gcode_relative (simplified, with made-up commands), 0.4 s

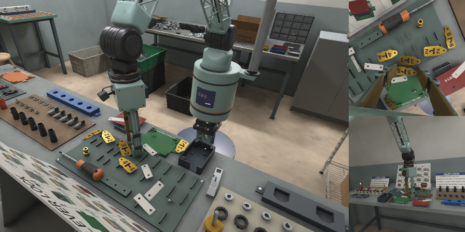R 819 21 884, 1 6 -100, -58 -81 -5, 75. Base. Camera 1242 420 1386, -72 -41 -56, -52 85 5

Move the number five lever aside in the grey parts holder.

G91 G1 X0.2 Y1.4 Z7.0 A0.0 B0.0 C0.0 S69.0
